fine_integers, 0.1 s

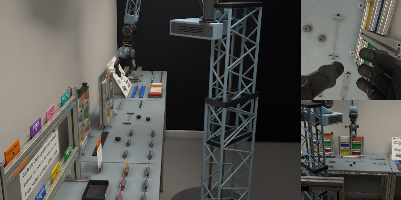R 600 205 1096, 11 11 -99, 64 76 15, 24, tips 0 -25 176, 30 23 178, 0 23 178, -30 22 178. Base. Camera -1246 1717 1621, 70 -66 -28, -69 -73 1
60033,20490,109594,10526,28823,2099,2403,0,-2467,17609,3034,2262,17833,0,2266,17801,-3034,2237,17834,0,0,0

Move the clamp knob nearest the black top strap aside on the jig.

55976,23639,105972,8362,29599,1692,4120,0,-3315,17606,3034,3092,17834,0,3166,17801,-3034,3088,17834,3,0,-3
